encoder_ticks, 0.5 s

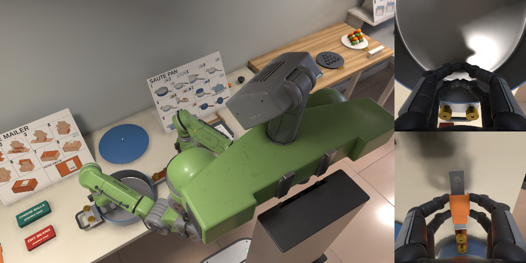R joints -32 3 50 54 129 135 -21, 478 47 897, 0 0 -100, -100 -3 0, 31, tips 18 -25 146, 18 22 145, -18 23 145, -18 -24 146. L joints 34 3 34 68 131 133 102, 450 446 855, 0 0 -100, -100 -9 0, 0, tips 19 9 143, 18 -3 143, -18 -5 143, -18 6 143. Torso joints 754. Base. Camera -262 354 2041, 57 -28 -77, -48 -88 -3
1689,2078,2613,2663,3520,3588,1810,31,18,-25,146,18,22,145,-18,23,145,-18,-24,146,2434,2081,2438,2826,3537,3564,3209,0,19,9,143,18,-3,143,-18,-5,143,-18,6,143,754,0,0,2048

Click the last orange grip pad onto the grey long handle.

1689,2076,2609,2667,3525,3582,1813,16,18,6,131,18,-20,121,-18,-20,121,-18,21,120,2435,2082,2437,2825,3538,3563,3210,0,19,-14,129,18,28,119,-18,27,119,-18,-27,120,754,0,0,2048
